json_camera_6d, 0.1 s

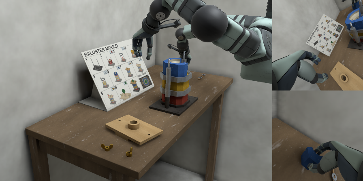R 291 -156 1875, -20 83 52, 68 -27 69, 37, tips 13 15 104, 19 65 105, 5 64 105, -8 33 55. L 27 -131 1104, -1 93 37, 61 30 -73, 40, tips 13 -13 105, 20 -66 106, 6 -66 106, -8 -34 55. Base. Camera 598, 0 -93 -36
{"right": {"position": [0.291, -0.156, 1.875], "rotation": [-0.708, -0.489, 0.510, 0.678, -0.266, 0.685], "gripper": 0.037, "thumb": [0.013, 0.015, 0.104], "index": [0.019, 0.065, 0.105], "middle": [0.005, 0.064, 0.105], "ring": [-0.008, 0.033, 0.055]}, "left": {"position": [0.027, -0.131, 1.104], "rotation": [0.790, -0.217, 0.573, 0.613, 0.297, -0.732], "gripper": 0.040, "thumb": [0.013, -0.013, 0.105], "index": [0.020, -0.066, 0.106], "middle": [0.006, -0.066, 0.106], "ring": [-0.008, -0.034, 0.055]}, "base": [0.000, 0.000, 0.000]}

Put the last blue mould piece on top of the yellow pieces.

{"right": {"position": [0.290, -0.154, 1.876], "rotation": [-0.707, -0.490, 0.509, 0.678, -0.266, 0.686], "gripper": 0.032, "thumb": [0.013, 0.018, 0.104], "index": [0.019, 0.061, 0.105], "middle": [0.005, 0.060, 0.105], "ring": [-0.008, 0.034, 0.055]}, "left": {"position": [0.027, -0.132, 1.104], "rotation": [0.790, -0.217, 0.573, 0.613, 0.297, -0.732], "gripper": 0.040, "thumb": [0.013, -0.013, 0.105], "index": [0.020, -0.066, 0.106], "middle": [0.006, -0.066, 0.106], "ring": [-0.008, -0.034, 0.055]}, "base": [0.000, 0.000, 0.000]}
